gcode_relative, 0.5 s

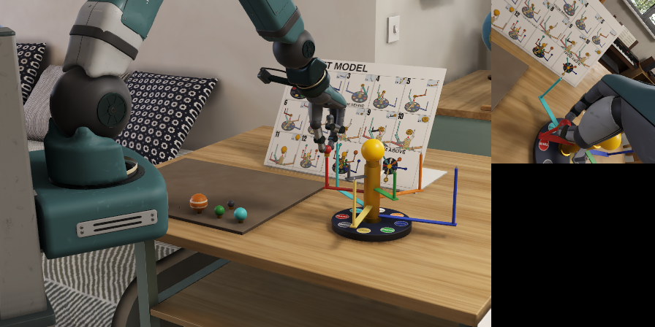R 567 188 986, 0 0 -100, 95 32 0, 3, tips 16 34 124, 16 59 125, 7 45 63. Base. Camera -169 -1032 1372, 40 87 -29, 91 -42 -3

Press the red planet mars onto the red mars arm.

G91 G1 X0.0 Y0.5 Z-13.7 A0.0 B0.0 C0.0 S0.0
M100 (thumb) 1.6 14.0 -7.6
M100 (index) 2.8 -13.7 -8.7
M100 (middle) 0.0 -0.1 -1.2
